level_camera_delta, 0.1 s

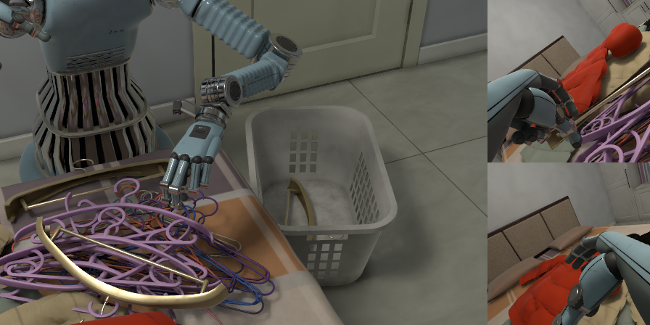R -382 658 1165, 80 45 -40, -43 -3 -90, 108, tips 16 23 126, 25 155 127, 7 155 127, -11 156 122, -28 156 103. L -113 975 1149, -9 94 -32, 28 33 90, 30, tips 16 -66 127, 25 -112 127, 7 -112 127, -9 -63 71, -21 -61 63. Camera 1606, 1 61 79, 100 -1 0

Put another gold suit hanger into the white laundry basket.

R500500500500500500500 L458493469497508501501t500500500i500500500m500500500r500500500l500500500
